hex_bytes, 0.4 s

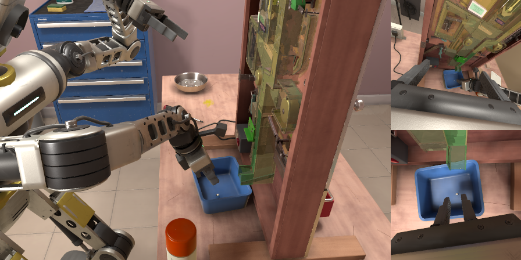R 40 573 633, 44 89 13, 29 0 -96, 24. L -47 268 832, 81 50 -32, -20 -28 -94, 110. Camera 660, 0 56 83, 100 0 0

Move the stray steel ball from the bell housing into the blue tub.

84C7FE59C8008008008C3800800800800800800000
